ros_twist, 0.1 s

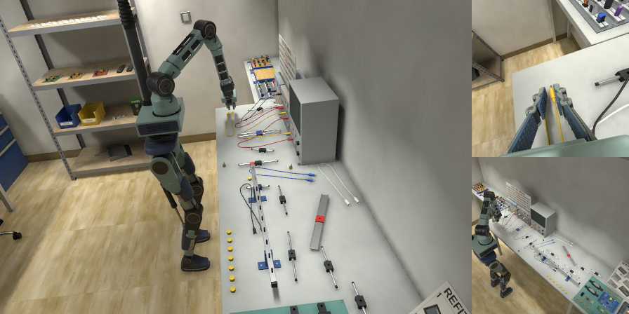R 363 427 53, 4 64 -77, 100 -7 0, 19. Base. Camera 362 -1622 994, 0 84 -55, 99 -6 -10

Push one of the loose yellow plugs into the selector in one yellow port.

twist: {linear: {x: 0.002, y: 0.000, z: -0.089}, angular: {x: 0.00, y: 0.00, z: 0.00}}
gripper: {position: 0.018}
cmd_vel: {linear: {x: 0.000, y: 0.000}, angular: {z: 0.00}}
